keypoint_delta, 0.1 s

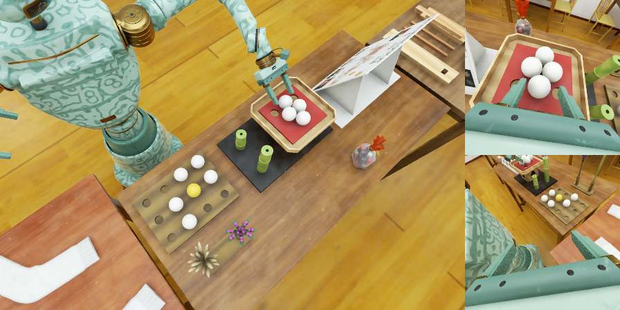R -590 616 314, 73 68 12, 19 -2 -98, 110. L 180 782 555, 49 65 -58, -76 -1 -65, 64. Base. Camera 945, 0 92 38, 100 0 0

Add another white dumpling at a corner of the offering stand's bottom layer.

R500500500 L476471488 B500500500
